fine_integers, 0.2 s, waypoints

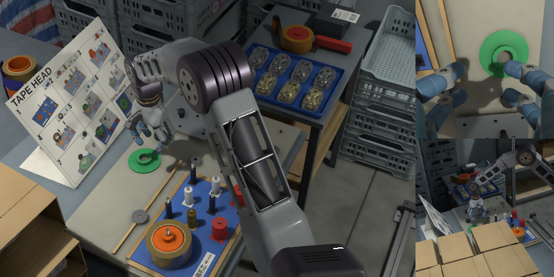R 829 -333 117, 0 0 -100, 100 -8 0, 43, tips 18 -29 146, 18 29 147, -18 30 146, -18 -29 147. Base. Camera 232 489 1169, 32 -61 -72, -89 -46 0
82937,-33259,11650,-23081,-21299,85,4278,1842,-2930,14641,1842,2948,14687,-1842,2974,14650,-1842,-2930,14682,0,0,0

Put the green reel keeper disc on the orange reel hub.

85806,-33125,8650,-23161,-21385,-84,4398,1842,-2982,14617,1842,2924,14685,-1842,2983,14644,-1842,-2939,14676,7,11,2
